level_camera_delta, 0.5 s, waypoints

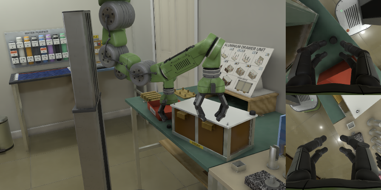R 225 385 907, 0 100 0, 100 0 -9, 34, tips 19 -25 147, 18 25 147, -18 25 146, -18 -25 146. L 111 576 1344, 0 100 0, -91 0 42, 33, tips 18 24 147, 18 -25 147, -18 -25 147, -18 25 147. Base. Camera 621, -2 30 95, 100 6 0

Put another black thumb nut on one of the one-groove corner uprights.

R500500500500500500501i500500500m500499500r500501500 L502529502500501500499i500500500m500500500r500499500 B500500500
